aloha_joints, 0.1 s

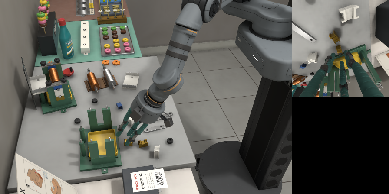R joints 53 -96 75 73 -66 33 71, 606 144 44, 45 -12 -88, -21 95 -24, 37. Torso joints 807. Base. Camera 649 866 821, -12 -76 -64, -99 16 0
[0.917, -1.684, 1.316, 1.276, -1.155, 0.575, 1.244, 0.29, 0.807, 0.000, 0.000, 0.000]

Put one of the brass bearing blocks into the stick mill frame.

[0.922, -1.689, 1.360, 1.242, -1.174, 0.566, 1.271, 0.29, 0.807, 0.000, 0.000, 0.000]
